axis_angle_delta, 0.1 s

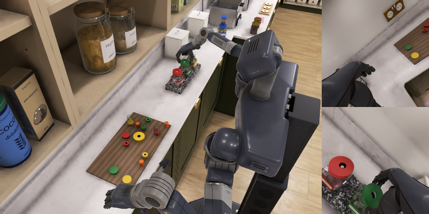R 519 -574 134, 0 -1 -100, 99 15 -1, 53, tips 15 13 124, 24 81 125, 7 81 125, -10 40 62, -21 39 57. L 298 456 259, 0 0 -100, -100 0 0, 96, tips 15 12 123, 21 -106 124, 4 -106 125, -13 -107 122, -28 -104 102. Base. Camera 37 760 1047, 32 -66 -68, -90 -44 0

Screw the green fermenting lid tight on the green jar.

right position: 0.1 0.1 0.0; rotation: 0.02 -0.01 -1.00 20.2; gripper: 3.8; thumb: 0.1 1.1 -0.1; index: -0.1 -0.8 -0.1; middle: 0.0 -0.7 -0.1; ring: 0.0 0.0 -0.3; little: 0.1 0.1 -0.2
left position: 0.0 0.0 0.0; rotation: -0.91 0.42 -0.04 0.1
base: 0.0 0.0 0.0
